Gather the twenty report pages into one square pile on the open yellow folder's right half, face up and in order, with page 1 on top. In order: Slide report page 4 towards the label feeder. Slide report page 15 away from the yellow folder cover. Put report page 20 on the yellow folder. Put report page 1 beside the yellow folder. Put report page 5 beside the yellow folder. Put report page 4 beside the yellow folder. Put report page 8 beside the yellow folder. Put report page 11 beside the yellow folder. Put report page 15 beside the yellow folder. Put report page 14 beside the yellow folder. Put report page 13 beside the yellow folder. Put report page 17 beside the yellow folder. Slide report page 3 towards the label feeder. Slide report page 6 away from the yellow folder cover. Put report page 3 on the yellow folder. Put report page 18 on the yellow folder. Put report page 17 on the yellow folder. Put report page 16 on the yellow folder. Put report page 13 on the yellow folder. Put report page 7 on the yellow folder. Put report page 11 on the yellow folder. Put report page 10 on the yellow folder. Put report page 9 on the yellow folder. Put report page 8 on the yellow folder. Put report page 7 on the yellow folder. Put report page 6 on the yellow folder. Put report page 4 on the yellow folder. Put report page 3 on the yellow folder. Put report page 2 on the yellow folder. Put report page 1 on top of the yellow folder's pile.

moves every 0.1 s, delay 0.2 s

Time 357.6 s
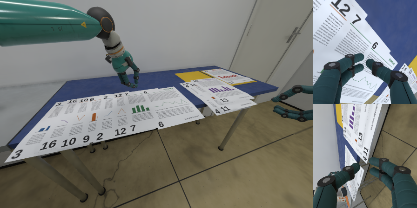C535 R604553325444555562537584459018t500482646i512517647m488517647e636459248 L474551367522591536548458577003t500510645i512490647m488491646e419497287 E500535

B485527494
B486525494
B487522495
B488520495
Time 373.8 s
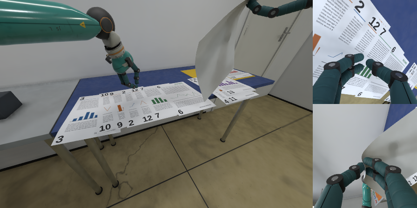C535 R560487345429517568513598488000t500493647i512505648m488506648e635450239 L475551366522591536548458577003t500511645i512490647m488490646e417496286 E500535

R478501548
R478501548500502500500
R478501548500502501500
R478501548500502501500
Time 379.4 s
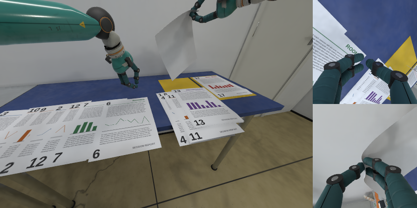C535 R539487392433517573512599488000t500493647i512505648m488506648e601455280 L475551366522591536548458577003t500511645i512490647m488490646e415496285 E500535

B521464509
B521465509
B520466508
B519467508
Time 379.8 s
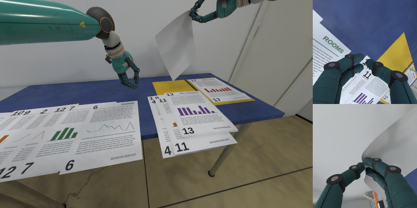C535 R539487392433517573512599488000t500493647i512505648m488506648e601455281 L475551366522591536548458577003t500511645i512490647m488490646e415496285 E500535

B518468508
B517469507
B517471507
B516474507
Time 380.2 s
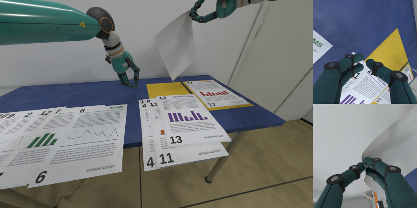C535 R539486392433517573512599488000t500493647i512505648m488506648e601455281 L475551366522591536548458577003t500511645i512490647m488490646e415496285 E500535

B514475506
B513477505
B512479505
B511481505
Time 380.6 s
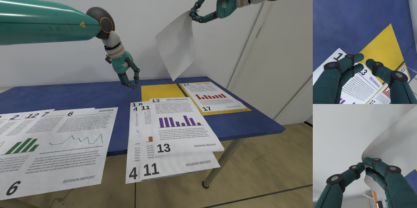C535 R539487392433517573512599487000t500493647i512505648m488506648e602455281 L475551366522591536548458577003t500511645i512490647m488490646e415496285 E500535

B510483504
B509485504
B507487503
B505490502
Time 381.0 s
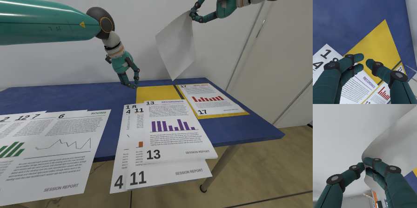C535 R539487392433517573512599488000t500493647i512505648m488506648e602455281 L475551366522591536548458577003t500511645i512490647m488490646e416496285 E500535

B504492502
B504494502
hold
hold
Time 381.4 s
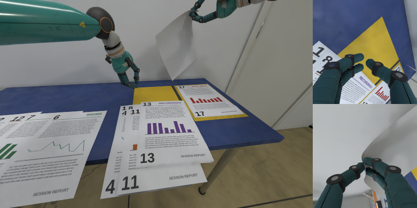C535 R539487392433517573512599488000t500493647i512505648m488506648e603455282 L475551366522591536548458577003t500511645i512490647m488490646e416496286 E500535

hold
hold
hold
hold
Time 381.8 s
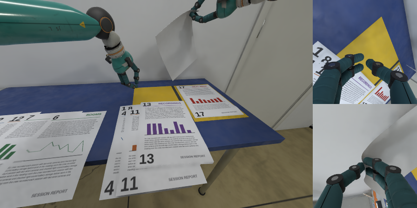C535 R539486392433517573512599488000t500493647i512505648m488506648e603455282 L475551366522591536548458577003t500511645i512490647m488490646e417496286 E500535

hold
hold
hold
hold
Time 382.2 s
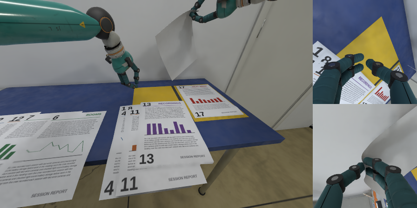C535 R539487392433517573512599488000t500493647i512505648m488506648e603455282 L475551366522591536548458577003t500511645i512490647m488490646e417496286 E500535

hold
hold
hold
hold
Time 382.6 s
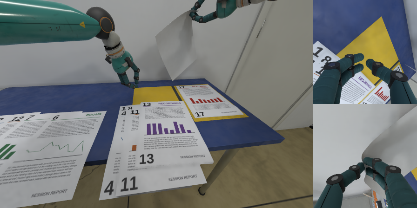C535 R539487392433517573512599488000t500493647i512505648m488506648e603455282 L475551366522591536548458577003t500511645i512490647m488490646e416496286 E500535

hold
hold
hold
hold
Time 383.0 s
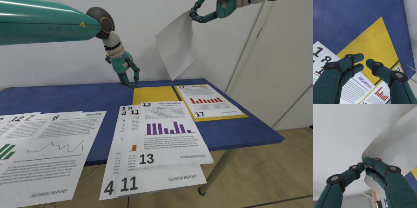C535 R539487392433517573512599488000t500493647i512505648m488506648e603455282 L475551366522591536548458577003t500511645i512490647m488490646e417496286 E500535

R509517491499502499500
R518534482498503498500
R524537476497502498500
R525532473496501497500
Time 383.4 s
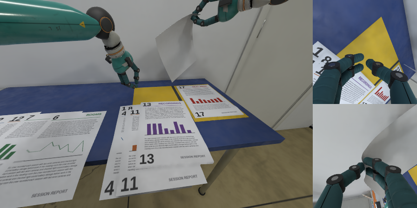C535 R542492389435519574513598486000t500493647i512505648m488506648e605457281 L475551366522591536548458577003t500511645i512490647m488490646e417496286 E500535

R525531471495500496500
R525530471494499495500
R526530471494500495500
R526531471494500495500
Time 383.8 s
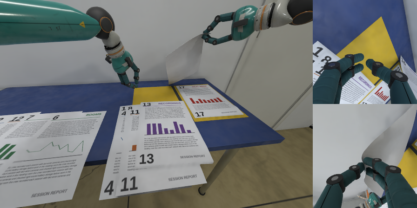C535 R553507377437527573517596480000t500493647i512505648m488506648e616462272 L475551366522591536548458577003t500511645i512490647m488490646e417496286 E500535

R525532471494500495500
R525531472494499495500
R524534473494499495500
R523534475494500495500
